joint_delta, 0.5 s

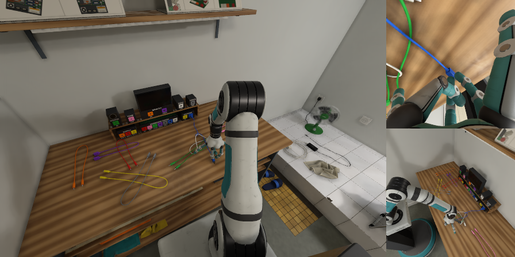R joints 24 33 109 -3 47 169, 484 -197 33, -16 3 -99, -97 19 16, 25, tips 0 28 100, 112 -36 130, 10 13 147, -9 13 147, -111 -36 129. Torso joints 631. Base. Camera 18 152 783, 67 -30 -68, -41 -91 0

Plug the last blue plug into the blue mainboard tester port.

R484506504501490515501t500500500i500500500m500500500r498499500l500500500 B500500500
